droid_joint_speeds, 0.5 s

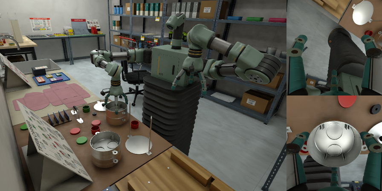R joints 88 40 -94 124 -127 104 -1, 400 -156 956, 0 0 -100, -61 -79 0, 137, tips 0 -75 146, 67 39 146, -67 39 146. L joints 118 60 -73 137 -98 133 1, 268 257 1186, 0 0 -100, 81 -58 0, 142, tips 0 82 147, 71 -41 147, -71 -41 147. Torso joints 400. Base. Camera 985 615 1499, -66 -61 -43, -69 72 4

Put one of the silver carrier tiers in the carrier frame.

[0.15, -0.10, 0.10, 0.02, 0.14, 0.13, 0.05, 0.16, 0.000, 0.021, 0.004, -0.032, -0.018, 0.004, 0.029, -0.018, 0.005, 0.00, 0.00, 0.00, 0.00, 0.00, 0.00, 0.00, 0.00, 0.000, 0.000, 0.000, 0.000, 0.000, 0.000, 0.000, 0.000, 0.000, 0.000, 0.000, 0.000, 0.000]
